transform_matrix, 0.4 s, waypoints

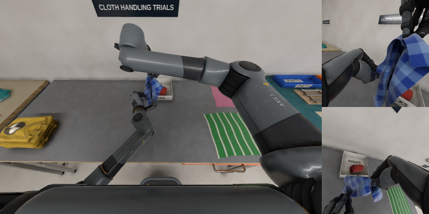R 604 47 1127, 0 -1 -100, 83 -56 0, 0, tips 15 38 124, 24 50 125, 6 52 126, -13 48 121. L 578 102 998, 80 -28 -53, -52 -78 -36, 0, tips 16 -39 123, 24 -49 124, 6 -46 124, -13 -47 121. Base. Head 0 52. Camera 125 0 1461, 62 0 -79, 0 -100 0
right matrix: 0.558 0.830 -0.004 0.604 0.830 -0.558 -0.005 0.047 -0.007 0.000 -1.000 1.127; gripper: 0.000; thumb: 0.015 0.038 0.124; index: 0.024 0.050 0.125; middle: 0.006 0.052 0.126; ring: -0.013 0.048 0.121
left matrix: 0.307 -0.515 0.800 0.578 -0.562 -0.777 -0.285 0.102 0.768 -0.362 -0.528 0.998; gripper: 0.000; thumb: 0.016 -0.039 0.123; index: 0.024 -0.049 0.124; middle: 0.006 -0.046 0.124; ring: -0.013 -0.047 0.121
base: 0.000 0.000 0.000
head: -0.002 0.908

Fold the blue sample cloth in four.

right matrix: 0.423 0.906 -0.003 0.603 0.906 -0.423 -0.002 0.032 -0.003 -0.002 -1.000 1.127; thumb: 0.022 0.078 0.104; index: 0.022 0.029 0.114; middle: 0.006 0.036 0.118
left matrix: 0.312 -0.604 0.733 0.576 -0.619 -0.715 -0.325 0.107 0.721 -0.353 -0.597 1.008; thumb: 0.022 -0.076 0.103; index: 0.022 -0.026 0.113; middle: 0.006 -0.037 0.118
head: 0.000 0.908
